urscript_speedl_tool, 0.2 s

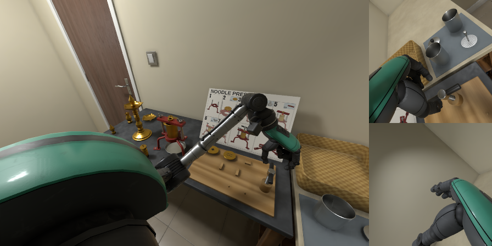R 545 143 -231, 12 -11 99, 97 -21 -14, 96, tips 15 -12 123, 21 106 124, 4 106 125, -13 107 122, -28 104 102. L 269 363 291, 1 100 0, -87 1 50, 26, tips 15 -18 124, 15 -75 125, 6 -43 74, -10 -40 66, -21 -39 60. Base. Head 52 29. Camera 520, -4 53 84, 100 8 0

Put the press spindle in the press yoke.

speedl(in_tool([0.000, 0.000, 0.000, 0.00, 0.00, 0.00]), a=5) # right
rq_move(0) # right
set_thumb([0.000, 0.000, 0.000]) # right
set_index([0.000, 0.000, 0.000]) # right
set_middle([0.000, 0.000, 0.000]) # right
set_ring([0.000, 0.000, 0.000]) # right
set_little([0.000, 0.000, 0.000]) # right
speedl(in_tool([-0.002, 0.010, 0.061, 0.00, 0.00, 0.00]), a=5) # left
rq_move(191) # left
set_thumb([0.000, -0.016, -0.002]) # left
set_index([0.000, 0.013, -0.002]) # left
set_middle([0.000, 0.000, 0.000]) # left
set_ring([0.000, 0.000, 0.000]) # left
set_little([0.000, 0.000, 0.000]) # left
set_base([0.000, 0.000, 0.00])
set_head([0.00, 0.00])
